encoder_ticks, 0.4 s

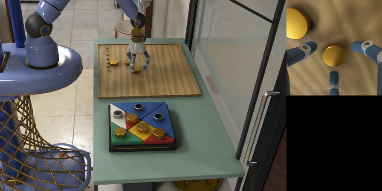R joints -36 44 -28 108 33 37 43, 496 106 874, 0 0 -100, 55 -83 0, 66, tips 0 -41 147, 36 20 147, -36 20 146. Torso joints 586. Base. Camera 311 -1436 1796, 12 81 -58, 99 -11 5
1641,2548,1726,3273,2426,2466,2543,66,0,-41,147,36,20,147,-36,20,146,586,0,0,2048

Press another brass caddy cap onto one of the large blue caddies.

1652,2557,1736,3275,2433,2452,2531,62,0,-38,147,33,19,147,-34,19,146,586,0,0,2048
